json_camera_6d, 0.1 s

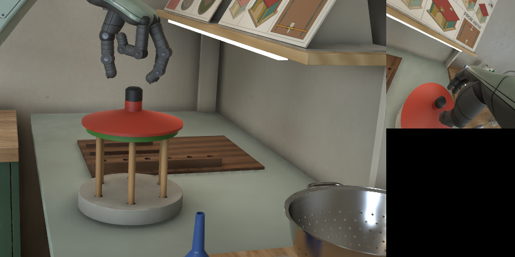R -110 -105 1055, -5 97 25, 96 11 -25, 61, tips 19 16 149, 31 96 150, 8 96 150, -13 49 80. Base. Camera 436, 5 -97 -25
{"arm": {"position": [-0.110, -0.105, 1.055], "rotation": [0.267, -0.229, 0.936, 0.962, 0.112, -0.247], "gripper": 0.061, "thumb": [0.019, 0.016, 0.149], "index": [0.031, 0.096, 0.150], "middle": [0.008, 0.096, 0.150], "ring": [-0.013, 0.049, 0.080]}, "base": [0.000, 0.000, 0.000]}

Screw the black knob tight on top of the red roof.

{"arm": {"position": [-0.117, -0.101, 1.020], "rotation": [0.142, -0.242, 0.960, 0.989, 0.083, -0.126], "gripper": 0.079, "thumb": [0.019, 0.007, 0.149], "index": [0.031, 0.105, 0.150], "middle": [0.008, 0.105, 0.150], "ring": [-0.013, 0.049, 0.079]}, "base": [0.000, 0.000, -0.001]}
